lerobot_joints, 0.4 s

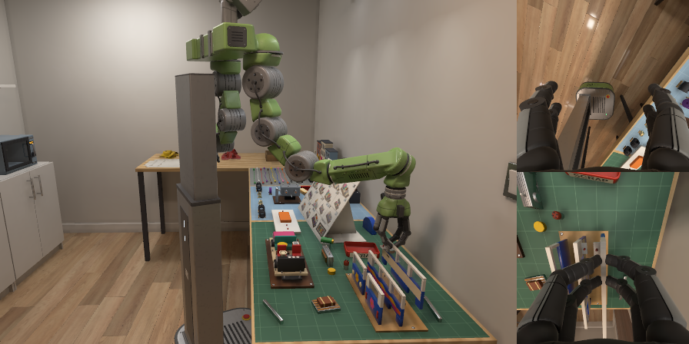R joints 55 9 29 67 132 132 98, 346 -576 940, 1 0 -100, 93 -36 0, 1, tips 18 -7 145, 18 10 146, -18 9 146, -18 -8 146. L joints 92 -22 57 81 70 -159 158, 68 547 1006, 0 0 -100, 100 1 0, 126, tips 18 74 147, 18 -74 147, -18 -74 147, -18 74 147. Torso joints 840. Base. Camera -437 -1310 1407, 40 89 -24, 91 -41 0
{"right_j1.pos": 55.1, "right_j2.pos": 8.8, "right_j3.pos": 28.7, "right_j4.pos": 67.5, "right_j5.pos": 131.8, "right_j6.pos": 132.3, "right_j7.pos": 97.7, "right_grip.pos": 1, "right_thumb_x.pos": 18.3, "right_thumb_y.pos": -7.2, "right_thumb_z.pos": 145.2, "right_index_x.pos": 18.4, "right_index_y.pos": 9.5, "right_index_z.pos": 145.7, "right_middle_x.pos": -18.4, "right_middle_y.pos": 9.3, "right_middle_z.pos": 145.6, "right_ring_x.pos": -18.4, "right_ring_y.pos": -7.5, "right_ring_z.pos": 145.7, "left_j1.pos": 92.2, "left_j2.pos": -22.2, "left_j3.pos": 57.3, "left_j4.pos": 81.3, "left_j5.pos": 69.5, "left_j6.pos": -158.7, "left_j7.pos": 158.1, "left_grip.pos": 100, "left_thumb_x.pos": 18.4, "left_thumb_y.pos": 74.0, "left_thumb_z.pos": 146.6, "left_index_x.pos": 18.4, "left_index_y.pos": -74.1, "left_index_z.pos": 146.5, "left_middle_x.pos": -18.4, "left_middle_y.pos": -74.1, "left_middle_z.pos": 146.5, "left_ring_x.pos": -18.4, "left_ring_y.pos": 74.1, "left_ring_z.pos": 146.5, "t1.pos": 840.4, "forward.pos": 0.0, "left.pos": 0.0, "turn_left.pos": 0.0}

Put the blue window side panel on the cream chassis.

{"right_j1.pos": 47.3, "right_j2.pos": -2.3, "right_j3.pos": 46.5, "right_j4.pos": 70.9, "right_j5.pos": 115.3, "right_j6.pos": 153.4, "right_j7.pos": 84.6, "right_grip.pos": 0, "right_thumb_x.pos": 18.3, "right_thumb_y.pos": 25.6, "right_thumb_z.pos": 121.4, "right_index_x.pos": 18.4, "right_index_y.pos": -36.6, "right_index_z.pos": 107.8, "right_middle_x.pos": -18.4, "right_middle_y.pos": -36.6, "right_middle_z.pos": 107.8, "right_ring_x.pos": -18.4, "right_ring_y.pos": 37.5, "right_ring_z.pos": 107.7, "left_j1.pos": 92.2, "left_j2.pos": -22.3, "left_j3.pos": 57.3, "left_j4.pos": 81.3, "left_j5.pos": 69.6, "left_j6.pos": -158.7, "left_j7.pos": 158.1, "left_grip.pos": 100, "left_thumb_x.pos": 18.4, "left_thumb_y.pos": 74.0, "left_thumb_z.pos": 146.6, "left_index_x.pos": 18.4, "left_index_y.pos": -74.1, "left_index_z.pos": 146.5, "left_middle_x.pos": -18.4, "left_middle_y.pos": -74.1, "left_middle_z.pos": 146.5, "left_ring_x.pos": -18.4, "left_ring_y.pos": 74.1, "left_ring_z.pos": 146.5, "t1.pos": 840.4, "forward.pos": 0.0, "left.pos": 0.1, "turn_left.pos": 0.0}
